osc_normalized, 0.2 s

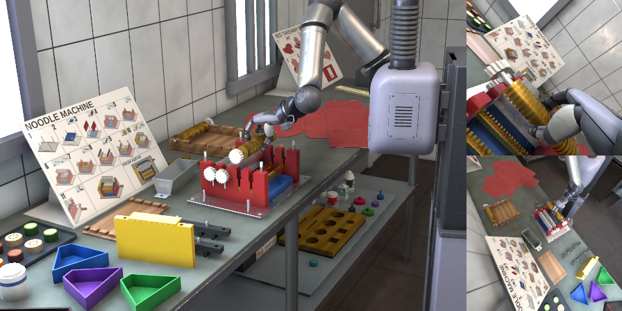R 422 24 145, 29 -10 -95, 90 -32 31, 28, tips 13 18 104, 20 59 105, 6 59 106, -9 36 47. Base. Camera 138 1608 714, 20 -92 -35, -98 -20 -3

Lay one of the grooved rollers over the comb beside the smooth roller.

[0.001, -0.003, -0.032, 0.000, 0.000, 0.000, 0.68, 0.000, 0.000, 0.000, 0.000, 0.000, 0.000, 0.000, 0.000, 0.000, 0.000, 0.000, 0.000, 0.000, 0.000, 0.000]
